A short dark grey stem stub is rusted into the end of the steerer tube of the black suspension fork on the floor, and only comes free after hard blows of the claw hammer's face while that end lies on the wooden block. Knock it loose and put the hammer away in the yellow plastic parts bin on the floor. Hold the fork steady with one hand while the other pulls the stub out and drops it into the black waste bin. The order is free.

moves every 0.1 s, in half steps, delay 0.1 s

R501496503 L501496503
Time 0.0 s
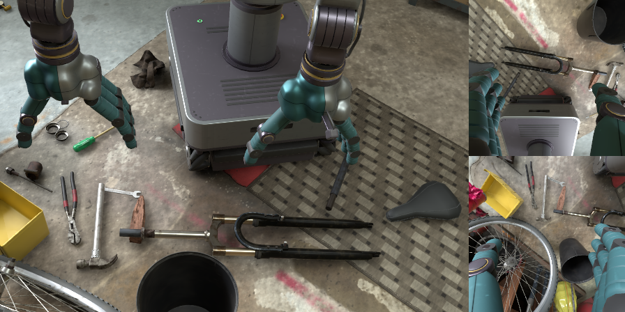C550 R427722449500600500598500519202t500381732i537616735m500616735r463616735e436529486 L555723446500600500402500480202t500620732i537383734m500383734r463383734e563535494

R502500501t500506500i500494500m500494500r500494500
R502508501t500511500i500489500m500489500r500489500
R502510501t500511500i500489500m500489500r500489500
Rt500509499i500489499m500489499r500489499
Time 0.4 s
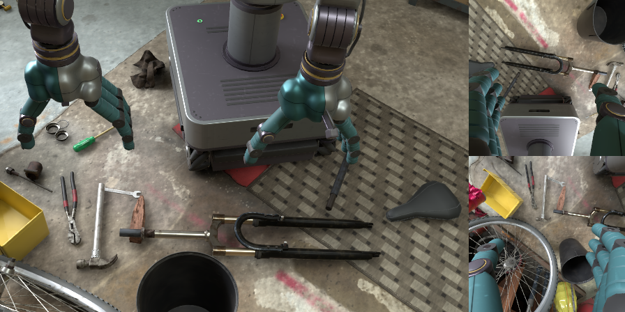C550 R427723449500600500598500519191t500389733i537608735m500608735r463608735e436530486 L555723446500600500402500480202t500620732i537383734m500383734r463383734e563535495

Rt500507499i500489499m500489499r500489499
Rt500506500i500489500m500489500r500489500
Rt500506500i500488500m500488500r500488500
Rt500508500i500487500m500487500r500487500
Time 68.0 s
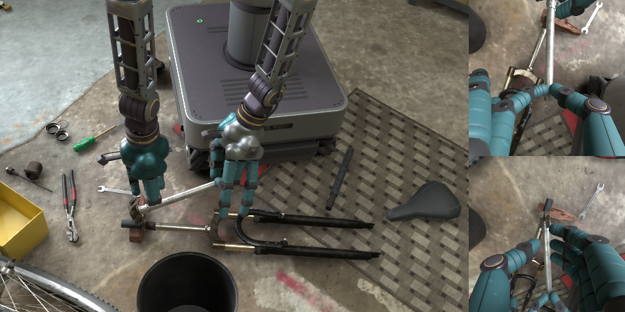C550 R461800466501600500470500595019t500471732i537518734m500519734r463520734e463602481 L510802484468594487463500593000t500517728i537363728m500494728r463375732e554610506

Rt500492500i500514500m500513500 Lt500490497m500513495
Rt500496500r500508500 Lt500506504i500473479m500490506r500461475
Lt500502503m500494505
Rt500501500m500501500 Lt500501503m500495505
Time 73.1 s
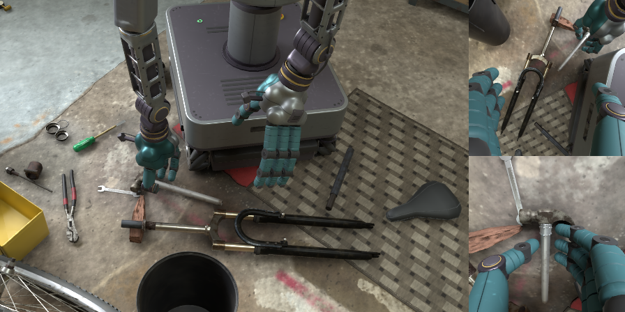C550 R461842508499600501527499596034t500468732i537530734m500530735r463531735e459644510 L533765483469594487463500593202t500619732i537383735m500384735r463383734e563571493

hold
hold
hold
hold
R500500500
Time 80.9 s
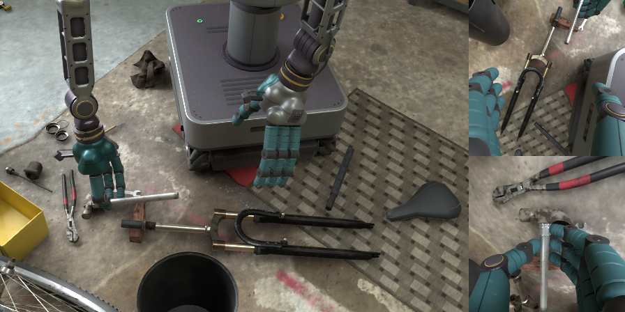C550 R423839487513596475498525597016t500472732i537517734m500516735r463516734e424651547 L533765483468594487463500593202t500619732i537383735m500384735r463383734e564571493

R500496500
R500500500t500513495i500495498m500491496r500494497
R500500500t500505498i500498499m500497498r500498499
Rt500499500i500501500m500501500r500501500
Rt500499500i500502501m500502500r500501500
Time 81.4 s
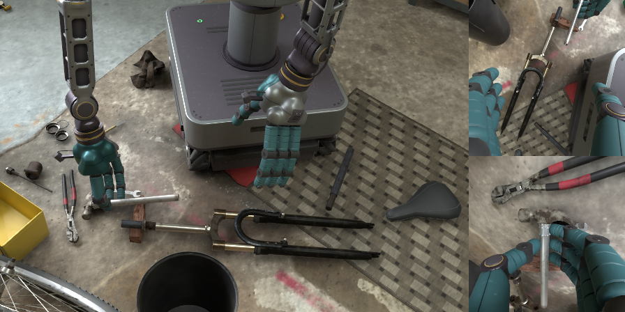C550 R424840487513596475498525597017t500472732i537516733m500517735r463516734e426652547 L533765483468594487463500593202t500619732i537383735m500384735r463383734e564571493

R499496502t500497500i500504500m500503500r500502500
Rt500497500i500505501m500503500r500503500
Rt500494500i500511501m500507500r500508500
Rt500494500i500515501m500511500r500511500
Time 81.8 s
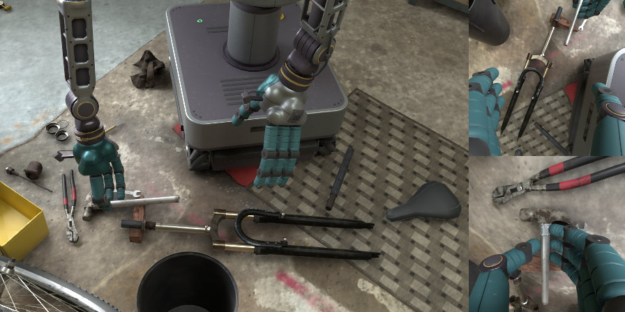C550 R423840487513596475498525597021t500470732i537516733m500519735r463518734e426652547 L533765483468594487463500593202t500619732i537383735m500384735r463383734e564571493

Rt500497501i500517502
Rt500500501i500516502r500506501
Rt500502500i500514502r500503501
R506502500i500512502
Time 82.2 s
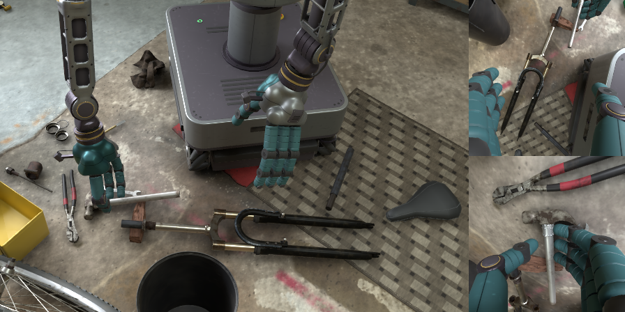C550 R423840486513596475498525597035t500466732i537527733m500529735r463529734e425652547 L533765483468594487463500593202t500619732i537383735m500384735r463383734e564571493

R509506499498502504500i500511502r500501500
R513510499
R516510498497500503500t500503500i500505502m500496500
Rt500505500i500499501m500499499
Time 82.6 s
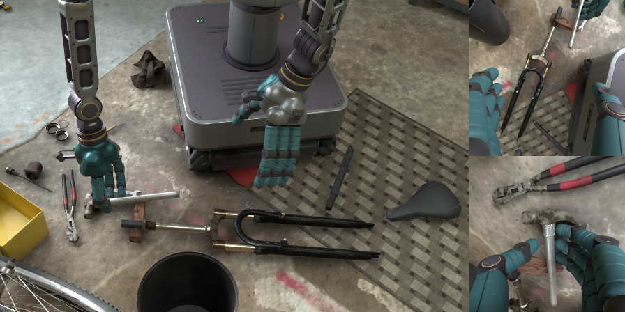C550 R424840486510597476498524597035t500467732i537531734m500530735r463532735e427652544 L533765483468594487463500593202t500619732i537383735m500384735r463383734e564571493

Ri500497501
Rt500505500
Rt500505500i500496500
Rt500505500i500495500
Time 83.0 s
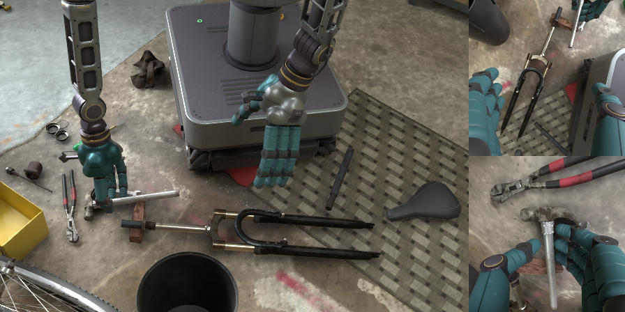C550 R425841486509597476498525597029t500472732i537530734m500529734r463531735e428653544 L533765483468594487463500593202t500619732i537383735m500384735r463383734e564571493

R503498497t500505500m500501501
Rt500505500i500496501
Rt500505500i500501500
Rt500505500
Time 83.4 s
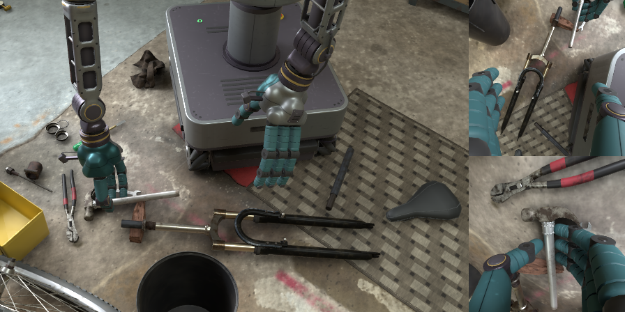C550 R425842486510596475498525597024t500478732i537526734m500530735r463531735e428653545 L533765483468594487463500593202t500619732i537383735m500384735r463383734e564571493

Rt500505500
Rt500505500
Rt500505498i500497500m500496499r500495499
Rt500511494i500493498m500492497r500491497
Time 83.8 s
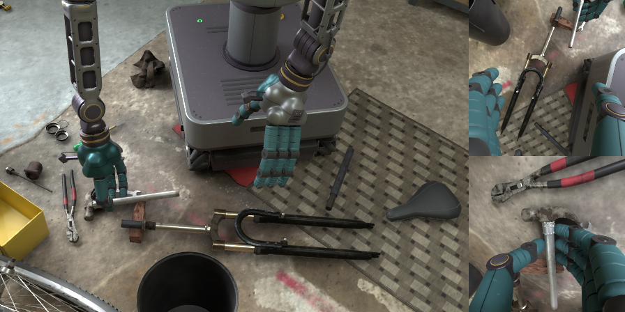C550 R425842486510596475498526597020t500482732i537527734m500530735r463532735e428653545 L533765483468594487463500593202t500619732i537383735m500384735r463383734e564571493

Rt500517491i500489497m500489496r500488496
hold
Rr500489497
Rm500491498
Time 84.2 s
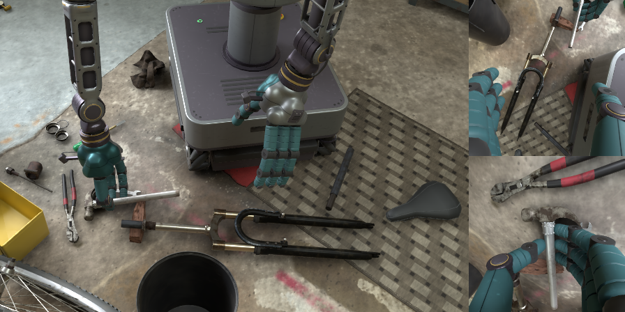C550 R425842486510596475498526597016t500483731i537525734m500528734r463530734e428654546 L533765483468594487463500593202t500619732i537383735m500384735r463383734e564571493

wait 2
R502492501 L506486500498502504500t500494500i500506500m500505500r500507501
R502488501 L513474501498504510500t500489500i500511500m500511500r500512501
R500484500 L522462500497506514500t500489500i500511500m500512500r500512500
R498480499 L523456501498508516500t500491500i500511500m500511500r500511500
R496474498 L528448501496510520500t500493500i500511500m500511500r500510500e611478492
